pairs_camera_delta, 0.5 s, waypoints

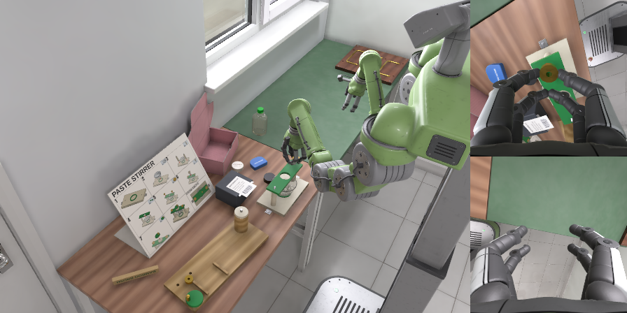R 499 -241 1784, -7 48 87, 28 -83 48, 66, tips 19 -41 147, 18 41 147, -18 41 147, -18 -41 146. L 236 13 1681, -1 74 67, 51 58 -64, 23, tips 18 19 146, 18 -19 146, -18 -6 142, -18 7 142. Base. Camera 1275, 0 -75 -67

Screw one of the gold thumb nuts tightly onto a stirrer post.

R: position x=+0 y=+0 z=-2 rotation rx=+0.1 ry=+0.0 rz=+0.0 grip=-1 thumb thumb_x=+0 thumb_y=+0 thumb_z=+0 index index_x=+0 index_y=+0 index_z=+0 middle middle_x=+0 middle_y=+0 middle_z=+0 ring ring_x=+0 ring_y=+0 ring_z=+0 | L: position x=+1 y=-2 z=+1 rotation rx=-0.3 ry=-0.2 rz=-0.4 grip=-14 thumb thumb_x=+0 thumb_y=-7 thumb_z=-3 index index_x=+0 index_y=+11 index_z=-4 middle middle_x=+0 middle_y=-3 middle_z=+1 ring ring_x=+0 ring_y=+2 ring_z=+1 | base forward=+0 left=+0 turn_left=+0.0
